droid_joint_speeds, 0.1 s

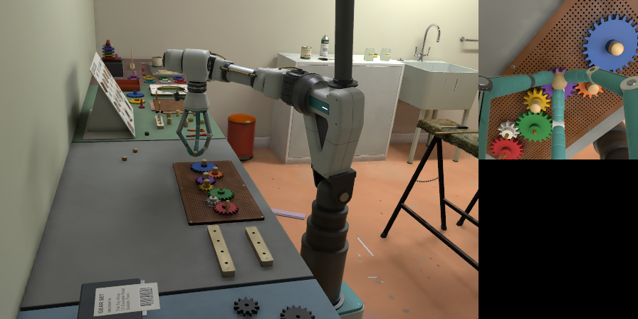R joints 101 57 -79 119 -82 102 56, 427 -190 108, 0 -1 -100, -99 -12 0, 14, tips 0 -13 199, 12 7 199, -11 7 199. Torso joints 242. Base. Camera 795 1099 625, -35 -86 -37, -93 35 6

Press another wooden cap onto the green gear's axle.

[0.04, -0.64, -0.05, 0.06, 0.04, -0.09, 0.71, 1.00, 0.000, 0.000, 0.000, 0.000, 0.000, 0.000, 0.000, 0.000, 0.000, -0.001, 0.000, 0.000, 0.00]
